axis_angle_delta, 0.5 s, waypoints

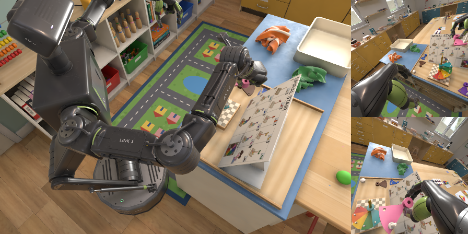R 606 -148 1099, -1 18 -98, 100 8 0, 23, tips 14 27 124, 24 65 125, 6 66 125, -10 43 56, -22 42 51. L 422 215 1149, 0 -34 -94, -100 0 -1, 63, tips 15 -8 125, 24 -86 126, 6 -86 125, -10 -40 66, -21 -39 59. Base. Camera 255 -607 1713, 10 54 -84, 96 -27 -6

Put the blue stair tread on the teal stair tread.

right position: 0.1 0.2 0.1; rotation: 0.59 -0.10 0.80 0.1; gripper: 0.8; thumb: 0.2 1.2 -0.3; index: -0.1 -0.6 -0.2; middle: 0.1 -0.4 -0.2; ring: 0.0 0.0 0.0; little: 0.1 0.0 0.1
left position: 0.1 0.2 0.0; rotation: 0.84 -0.50 0.20 0.1; gripper: 6.3; thumb: 0.0 0.1 0.0; index: 0.0 0.0 0.0; middle: 0.0 0.0 0.0; ring: 0.0 0.0 0.0; little: 0.0 0.0 0.0
base: 6.4 13.5 -18.4
